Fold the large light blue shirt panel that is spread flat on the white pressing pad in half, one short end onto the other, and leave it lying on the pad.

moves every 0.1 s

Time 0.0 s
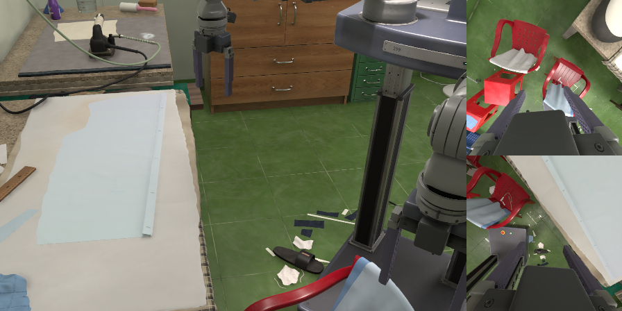C532 R486622521500600500419500558080e509560529 L559622358500600500419500558080e574560378

R501499500500500500460 L501499500
R497499506499501501460
R491499515499503502460
R482499528498506504500
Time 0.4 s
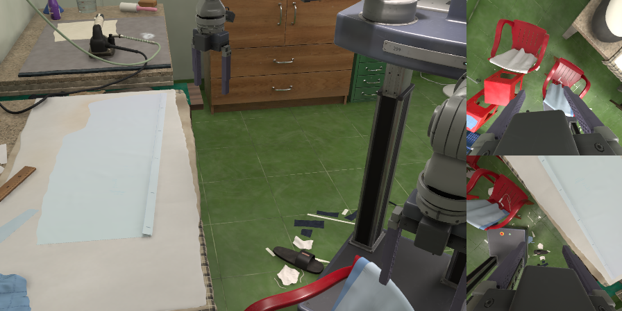C532 R483622525498600499420499560072e509560531 L559622358500600500419500558080e574560378

R475498539497508506460
R470498546496509508462 L500499501
R469497549496509509500
R469496549496510508500 L500499500
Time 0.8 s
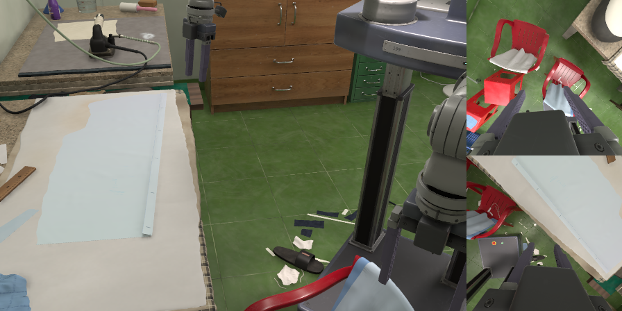C532 R471622542488599494428496569036e504560546 L559622358500600500419500558080e574560378

R469496549496510508500
R469495549496510508500
R469495549496510508500
R469494549496510508500
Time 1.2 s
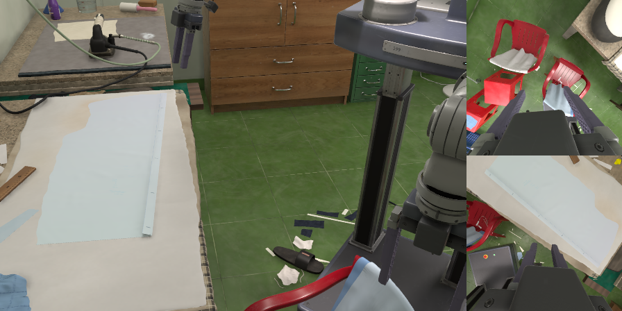C532 R459620561477597490439494579030e499560564 L559622358500600500419500558080e573560378

R468493549496510508500
R469493549496510509500
R469492549497510508500
R469492549497509508500
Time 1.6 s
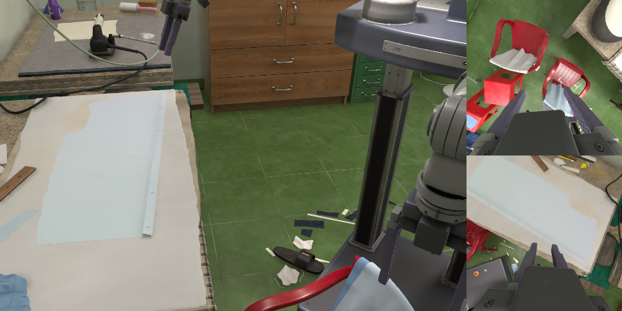C532 R446618580465593489451492587030e493560580 L559622358500600500419500558080e573560378

R469491548496509508500
R469491548496510508500
R469490548496510508500
R469490549496510508500
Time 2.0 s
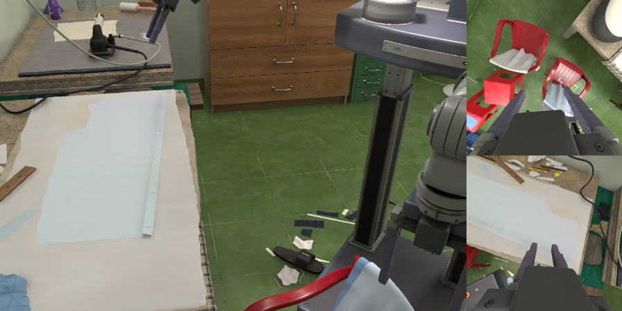C532 R433615599454588488463493593030e487560596 L559622358500600500419500558080e573560378

R469489549496510508500
R469489548496510508500
R469488548496510508500
R469488549496510508500
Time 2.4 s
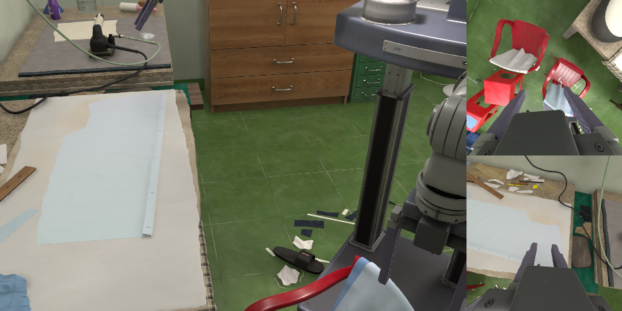C532 R421611619444582490477496597030e480560612 L559622358500600500419500558080e573560378

R469487549496510508500
R471487545497509508500
R475489539497508507500
R481491531498507505500
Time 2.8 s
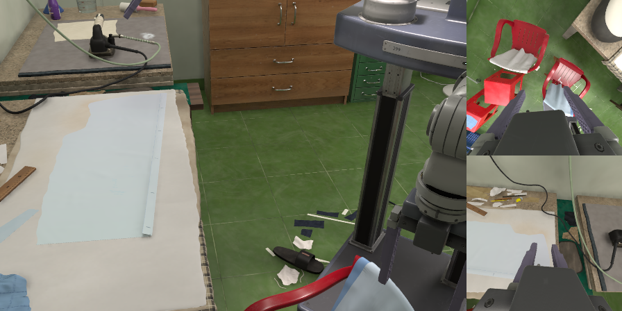C532 R409608636435576493489499599030e473560627 L559622358500600500419500558080e573560378

R486492523498505504500
R492494514499503503500
R497496506
hold
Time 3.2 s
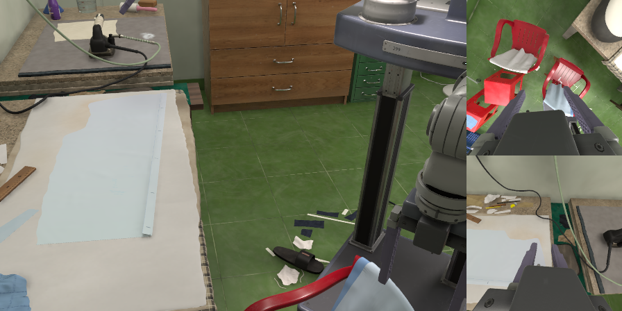C532 R406606641433574495492500600030e470560632 L559622358500600500419500558080e573560378

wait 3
R501498499
hold
hold
R501498499
R501499499 L501501500
R501503499 L501504500
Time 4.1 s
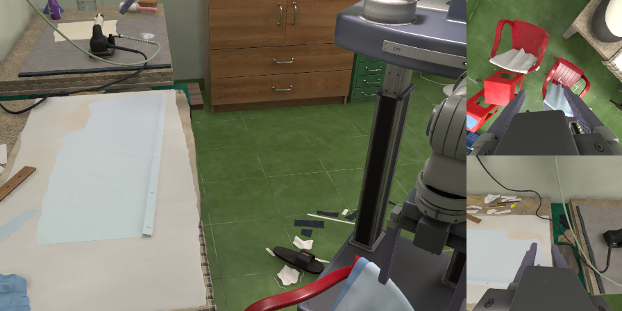C532 R406606641432574495492500600030e470560631 L559623358500600500419500558080e574560378

R501507499e500509500 L501508500e500509500
R501512499e500514500 L501513499e500514500
R501516499e501518500 L501518499e500518500
R501521500e500522500 L501522499e500522500
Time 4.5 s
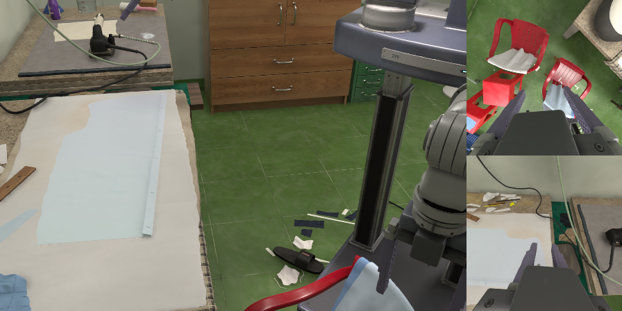C532 R406612640433574495492500600030e470564631 L559628358500600500419500558080e574564378

R501525500e499524500 L501526500e500524500
R501529500e497525500 L501530500e500525500
R501529499e497524500 L500531500e500524500
R501528499e498525500 L500531499e500525500
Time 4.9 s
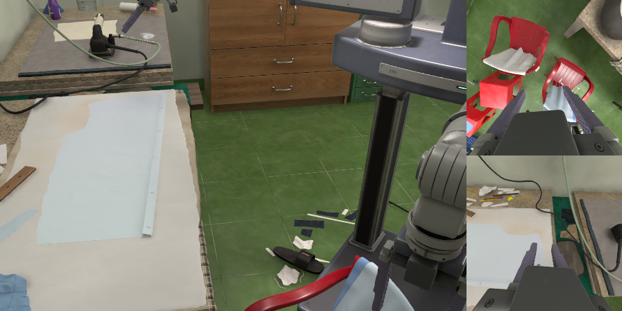C532 R406623640434575495492500600030e470574631 L559638358500600500419500558080e574574378

R501526500e500525500 L501530499e500525500
R501527500e499524500 L501531499e500524500
R501526500e499524500 L501531500e500524500
R501526499e500524500 L501531500e500524500
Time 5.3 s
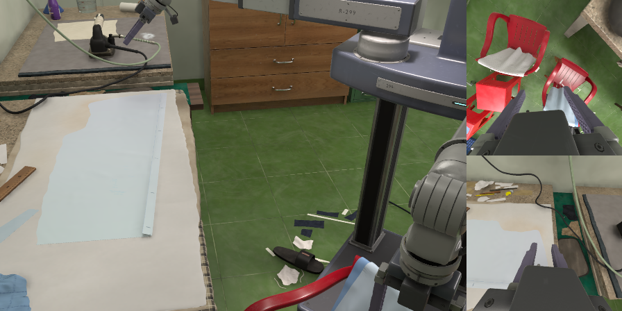C532 R406633641434575495492500600030e469584631 L559648358500600500419500558080e573584378

R501526499e500524500 L501531500e500524500
R501526500e500525500 L501531499e500525500
R501527500e499525500 L501531499e500525500
R501526500e499524500 L501531499e500524500
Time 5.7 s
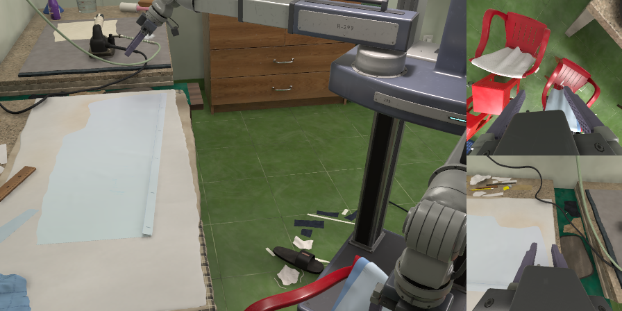C532 R406643641434575495492500600030e470594631 L559658358500600500419500558080e574594378

R501526499e499525500 L501531500e500525500
R501526499e500525500 L500531500e500525500
R501526500e500524500 L500530500e500524500
R501527500e499524500 L500531499e500524500
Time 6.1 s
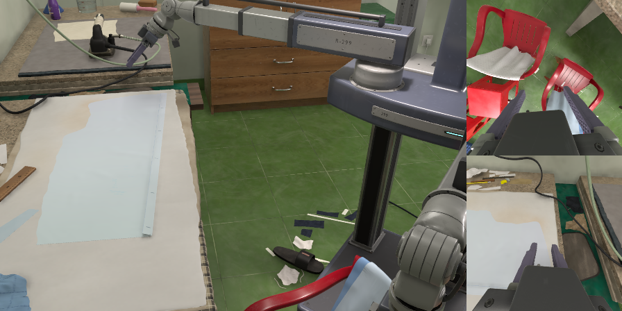C532 R406653641434575495492500600030e470604631 L559668358500600500419500558080e573604378

R501526500e499524500 L501530499e500524500
R501526499e499524500 L501531499e500524500
R501526499e499524500 L501530500e501524500
R500527500e499525500 L501531500e500525500
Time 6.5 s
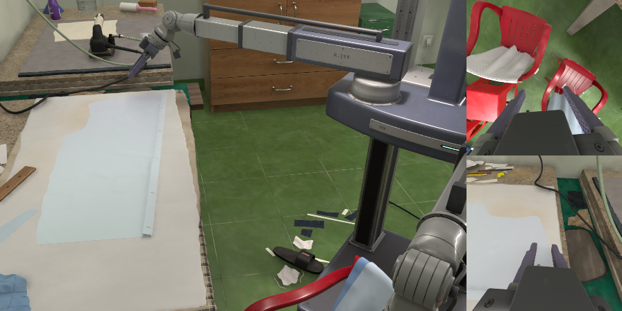C532 R406663640434575495492500600030e470614631 L559678358500600500419500558080e573614378

R500527500e499524500 L501531500e500524500
R501526500e499524500 L501531499e500524500
R501526499e500525500 L501530499e500525500
R501524499e501524500 L501528499e500524500
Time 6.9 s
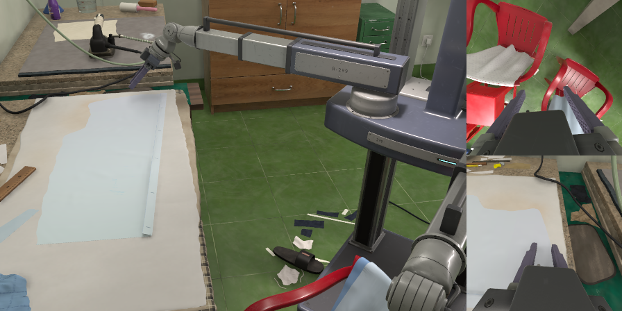C532 R406673640434575495492500600030e470624631 L559688358500600500419500558080e574624378

R501520500e503524500 L500524500e500524500
R501515500e503520500 L500519500e500520500
R501509500e501512500 L500512500e500512500
R500503499e500505500
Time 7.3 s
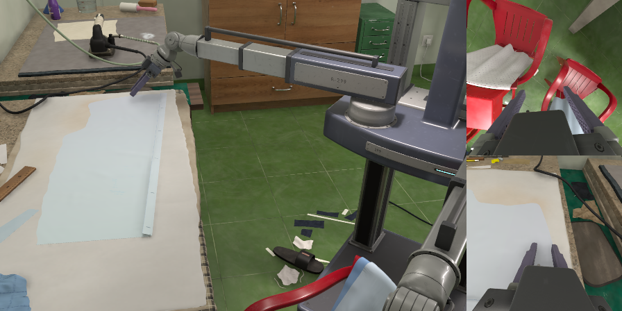C532 R406679641433574495492500600030e470632631 L559695358500600500419500558080e573632378

hold
hold
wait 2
R501499501
R501500503500500499500
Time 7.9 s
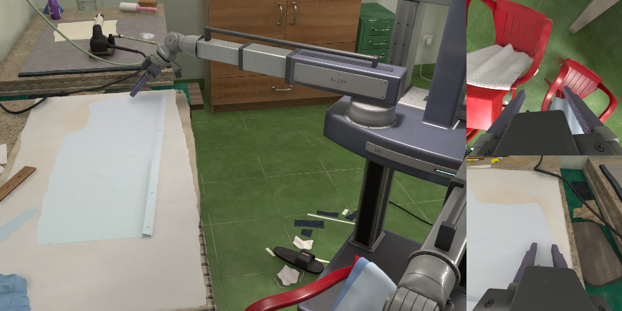C532 R406679641433574495492500600030e470632631 L559695358500600500419500558080e573632378

R501502505500500498500
R500502506500500498500
R500502506500500498500
R500502505500500498500
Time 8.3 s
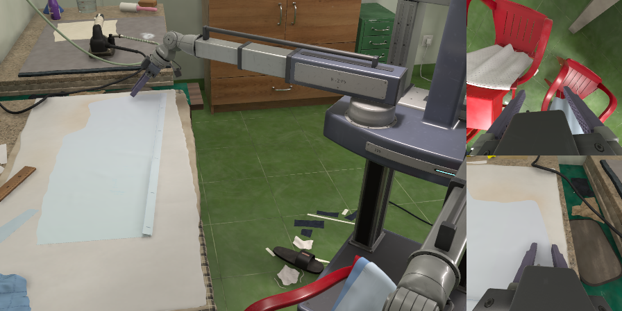C532 R406680643435576495492500600030e469632634 L559695358500600500419500558080e573632378

R501502505500500498500
R501502505500500498500
R501501503500500498500
R500501501
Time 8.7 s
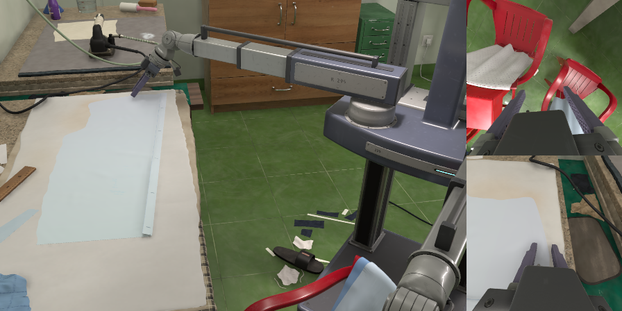C532 R406681645437578495492501600030e467632635 L559695358500600500419500558080e573632378

R500501500501500499500
R500501500501500499500
R501501499500500498500
R501501499
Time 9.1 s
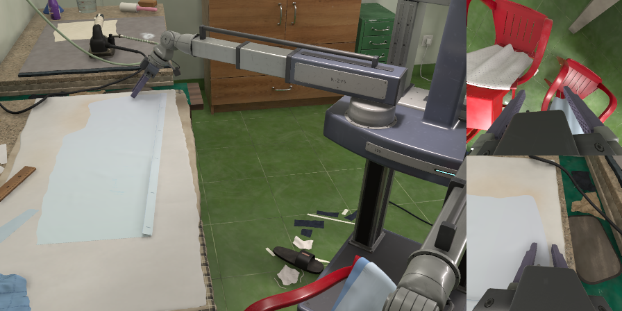C532 R406682645439579495492500600030e466632635 L559695358500600500419500558080e573632378

R501501499500500499500
R501500500500500499500
R501501500500500499500
R500501500500500498500
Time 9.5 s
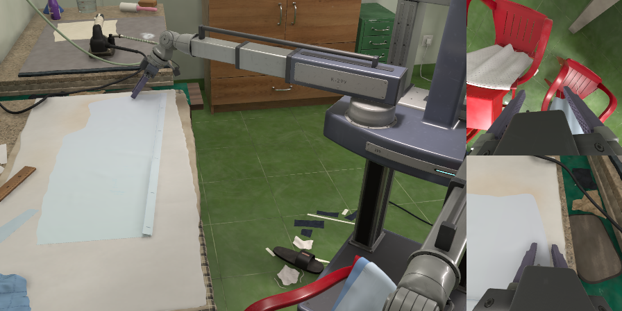C532 R406683645441580495492501600030e465632635 L559695358500600500419500558080e573632378

R501499500500500500500
hold
hold
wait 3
R501500500501500499494
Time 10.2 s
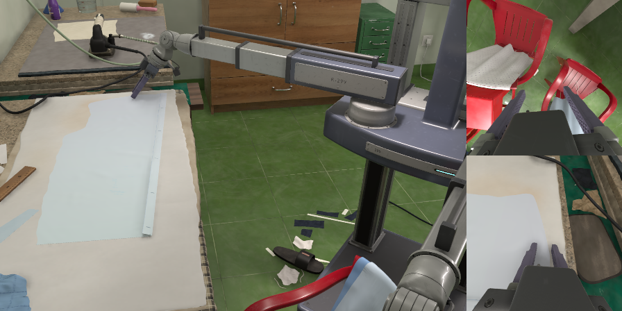C532 R406683645440580495492501600030e465632636 L559695358500600500419500558080e573632378

hold
R501501500501500498486
R501501499
R500501501501500499490
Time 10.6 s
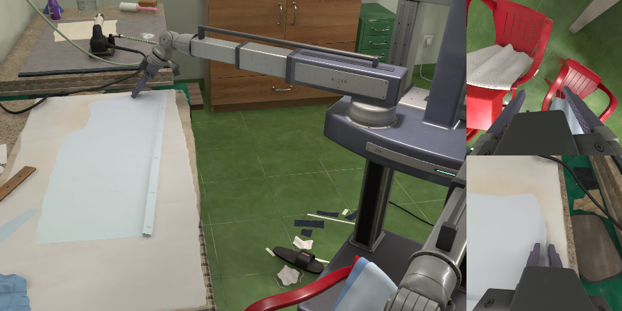C532 R406683644441581495492501600014e465632635 L559695358500600500419500558080e573632378

R500501502501500499491
R500501502501500499493
hold
R500501502
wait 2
R500501502
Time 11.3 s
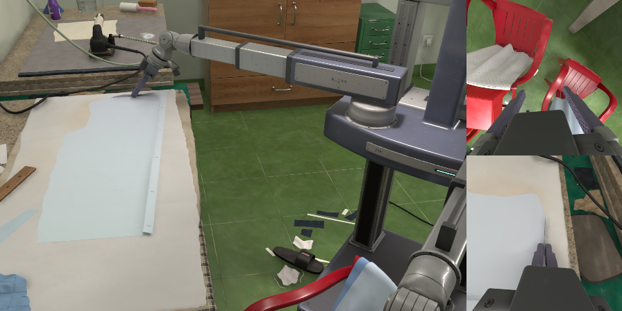C532 R406683643441581495492501600004e465632635 L559695358500600500419500558080e573632378

hold
R500501502501500499495
hold
hold
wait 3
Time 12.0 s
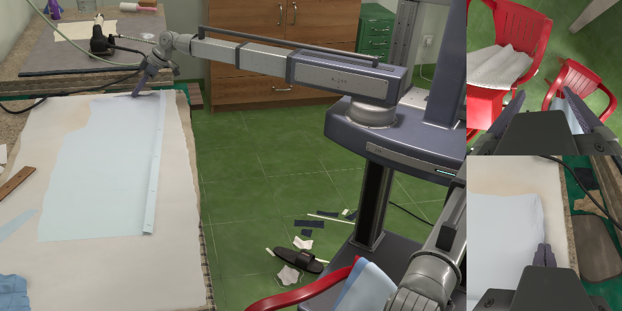C532 R406683643441581495492500600002e465632634 L559695358500600500419500558080e573632378

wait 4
R500498500504500501500
R500495498509500504500
R501490494514500506500
R501486491517499507500
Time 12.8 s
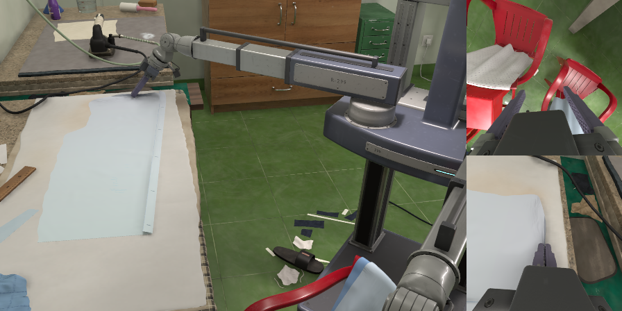C532 R406682643438578503492490599002e467632629 L559695358500600500419500558080e573632378

R502485488519499506500
R502487488520499504500
R501488485520500501500
R502490484520501499500
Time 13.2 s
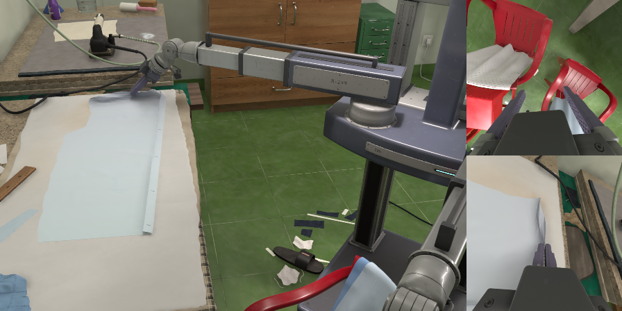C532 R407677638433571521492464593002e471632615 L559695358500600500419500558080e573632378

R502492482519503496500
R502493480519504494500
R502495474517506492500
R503496468515507490500
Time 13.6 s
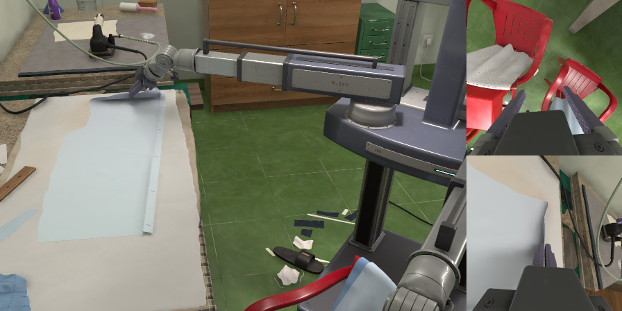C532 R407675630440568542492443582002e469632597 L559695358500600500419500558080e573632378

R504498459511508490500
R504500452508508491500
R504504447504509490500
R505507446502509490500
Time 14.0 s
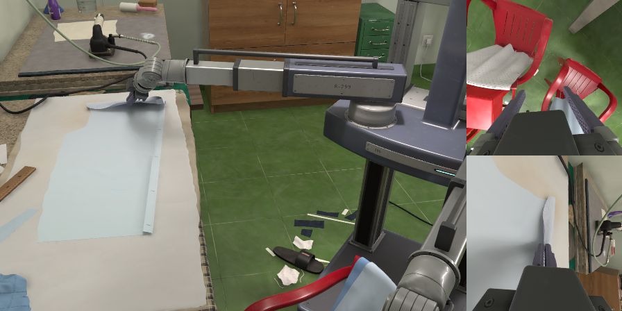C532 R409676612454569556493434575002e462632574 L559695358500600500419500558080e573632378

R505509445499508490500
R505509445497506493500
R505506445497503496500
R505503444498501498500
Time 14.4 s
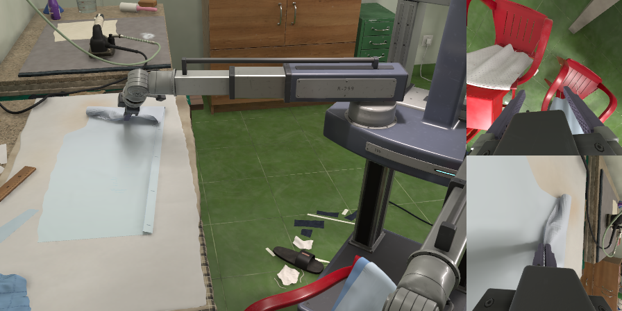C532 R411679591466574558493437577002e457632555 L559695358500600500419500558080e573632378

R505500444499500500500
R505499444499499501500
R505499444
R505500444498499501500
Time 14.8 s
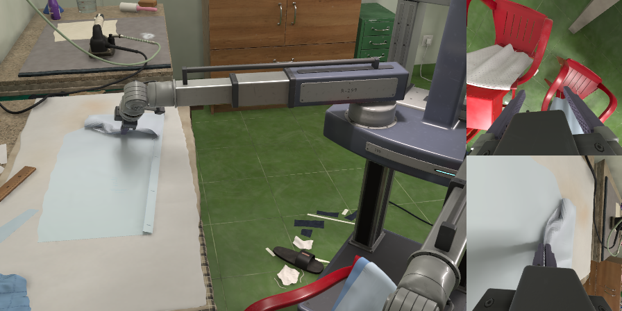C532 R413679568466575557493437578002e459632537 L559695358500600500419500558080e573632378

R504500444498499501500
R504499444
R505499444499499501500
R505499444499499501500
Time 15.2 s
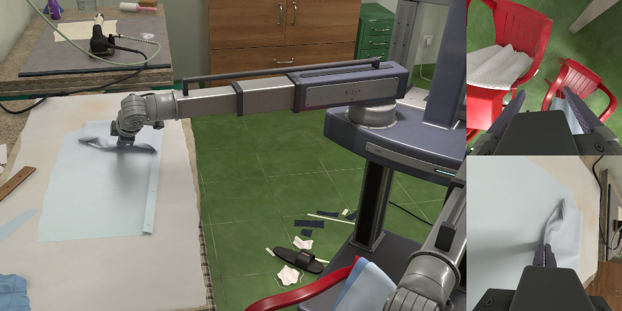C532 R414680546464575556493438578002e461632519 L559695358500600500419500558080e573632378

R505499444499499501500
R504499444499499501500
R504499445
R505499444
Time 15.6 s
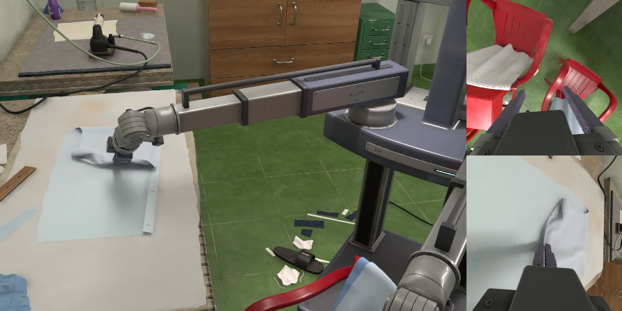C532 R416680524462575554493439579002e463632500 L559695358500600500419500558080e573632378

R505499444
R505499445499499501500
R504499445
R505499444
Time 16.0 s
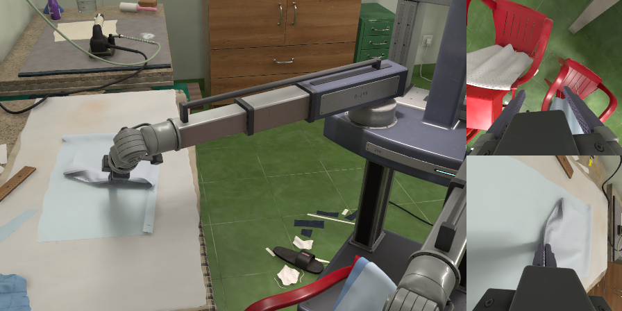C532 R418680502461575554493439579002e464632481 L559695358500600500419500558080e573632378

R505499444
R505499444
R505499445
R504499445
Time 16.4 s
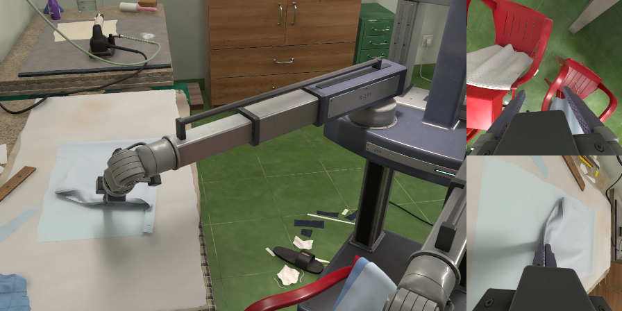C532 R420680480461575554493439579002e464632461 L559695358500600500419500558080e573632378

R504499449
R504500454500501499500
R504500461500501498500
R503501467500502498500
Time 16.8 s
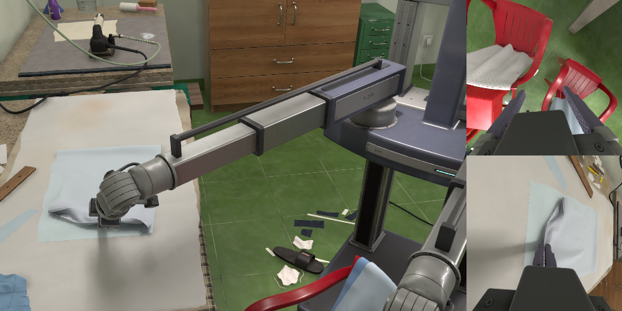C532 R421680462463575554493439579002e464632444 L559695358500600500419500558080e573632378

R502500476500501498500
R502500484500501498500
R501500492
R501499497
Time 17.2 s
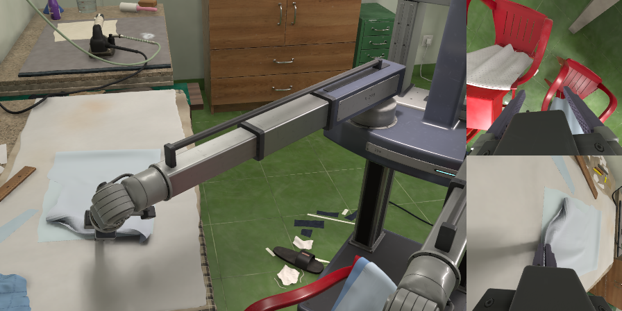C532 R422680454465576555493439579002e462632437 L559695358500600500419500558080e573632378

hold
hold
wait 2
R500499502
hold
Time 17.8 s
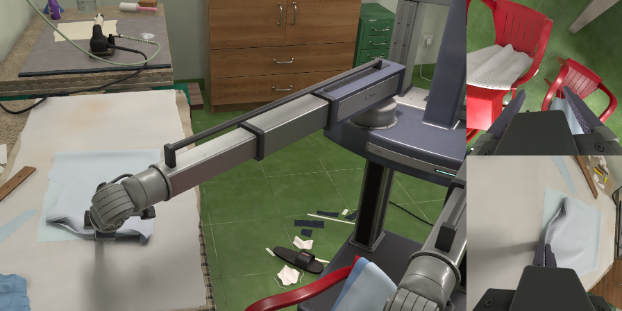C532 R422680454465576555493439579002e462632437 L559695358500600500419500558080e573632378

hold
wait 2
R501499500499500501510
R501498499499500501520
R501498499500499502500
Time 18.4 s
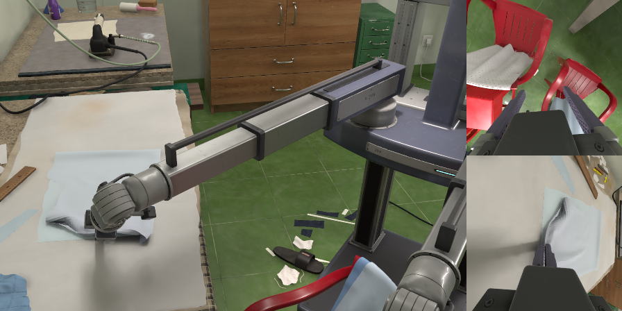C532 R422680454464576554493440580002e463632437 L559695358500600500419500558080e573632378

R500497499
R501497499500499502500
R501496497500498503500
R503493493499495507500
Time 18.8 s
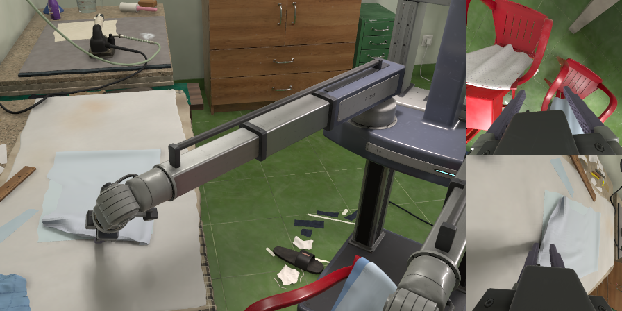C532 R422679453460575553493440579022e464632437 L559695358500600500419500558080e573632378

R506490488499492511518
R510487485498490513500
R513486484497489514539
R516485487495490514500
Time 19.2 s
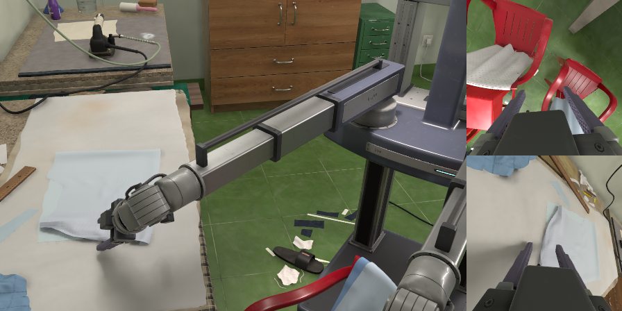C532 R426675447441568544493441581053e477632437 L559695358500600500419500558080e573632378

R517485489494490514532
R515487493494492511500
R511491496495494508500
R506494498497497505500
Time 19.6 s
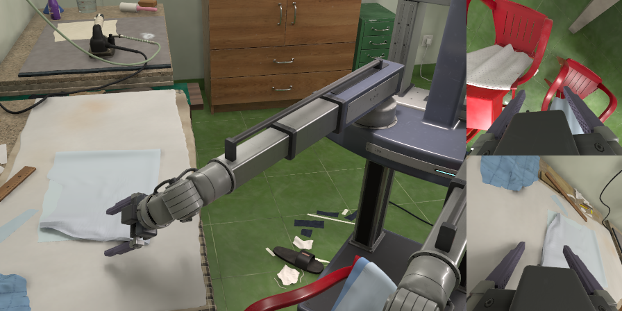C532 R431671444429562533493446584080e492632442 L559695358500600500419500558080e573632378

R503497500498499502500
hold
R500499501
hold
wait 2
